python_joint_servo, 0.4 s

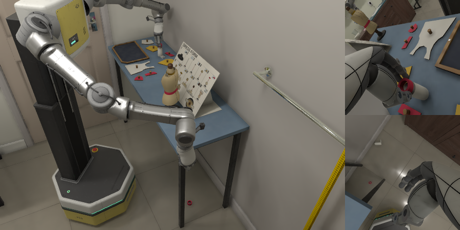R joints 54 29 -40 41 66 -82 62, 721 -286 930, -42 61 -67, 46 -49 -74, 59, tips 13 14 134, 26 88 136, 7 89 135, -11 43 71. L joints 10 72 -31 31 132 -87 -142, 286 765 901, 14 0 -99, -20 98 -3, 27, tips 15 -27 134, 26 -68 136, 7 -71 134, -11 -47 60. Torso joints 913. Base. Camera 920 -1170 1916, -21 74 -64, 97 26 -1
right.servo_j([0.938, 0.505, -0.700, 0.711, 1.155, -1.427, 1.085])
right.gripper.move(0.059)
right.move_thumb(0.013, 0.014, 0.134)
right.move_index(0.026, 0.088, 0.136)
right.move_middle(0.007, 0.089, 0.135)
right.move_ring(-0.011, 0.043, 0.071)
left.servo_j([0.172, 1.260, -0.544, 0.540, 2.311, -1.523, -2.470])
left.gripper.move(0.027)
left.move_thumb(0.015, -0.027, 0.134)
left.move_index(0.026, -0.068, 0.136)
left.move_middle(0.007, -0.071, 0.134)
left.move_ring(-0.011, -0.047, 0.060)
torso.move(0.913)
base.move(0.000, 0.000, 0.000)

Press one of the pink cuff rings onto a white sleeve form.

right.servo_j([0.938, 0.504, -0.700, 0.713, 1.154, -1.428, 1.086])
right.move_thumb(0.012, 0.014, 0.134)
right.move_middle(0.007, 0.089, 0.136)
left.servo_j([0.265, 1.152, -0.372, 0.332, 2.056, -1.616, -2.539])
left.gripper.move(0.012)
left.move_thumb(0.015, -0.056, 0.125)
left.move_index(0.023, -0.048, 0.129)
left.move_middle(0.007, -0.061, 0.131)
